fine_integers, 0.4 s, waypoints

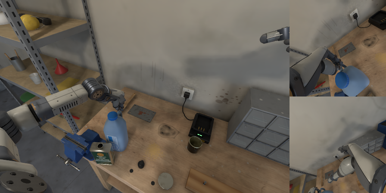R 463 -59 671, 36 78 -50, 86 -49 -14, 96, tips 15 -12 123, 21 106 124, 4 106 125, -13 107 122, -28 104 102. L 475 366 258, 0 0 -100, -100 -6 0, 0, tips 14 -43 123, 25 -51 126, 5 -52 125, -10 -41 60, -21 -40 55. Camera 114 39 761, 66 35 -67, 47 -89 0
46310,-5890,67119,-20347,-10753,-10527,9600,1494,-1201,12307,2112,10563,12425,394,10631,12533,-1255,10666,12163,-2815,10434,10224,47473,36635,25831,22827,-21567,10,0,1447,-4340,12258,2528,-5061,12586,506,-5172,12527,-975,-4145,6044,-2130,-4015,5452

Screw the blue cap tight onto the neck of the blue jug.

46301,-5890,67121,-20346,-10754,-10528,9600,1492,-1200,12307,2112,10562,12425,393,10631,12533,-1256,10666,12164,-2816,10434,10224,46152,36810,28785,23420,-20803,-19,6152,1424,-809,12394,2488,-8462,12586,620,-8526,12545,-975,-4153,6445,-2133,-3913,5866
